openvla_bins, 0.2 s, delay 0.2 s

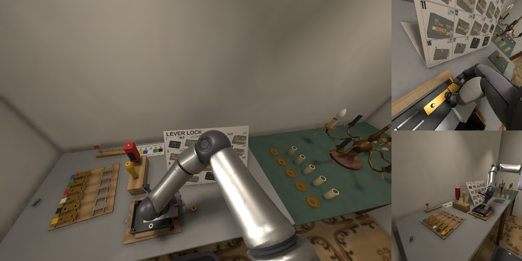R -113 322 607, -26 57 78, 87 -20 44, 17, tips 13 19 104, 12 59 105, 5 38 60, -8 34 55. Base. Camera 1510, 0 -73 -68

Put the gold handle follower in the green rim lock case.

143 122 116 123 131 119 53 128 128 128 128 128 128 128 128 128 128 128 128 128 128 128
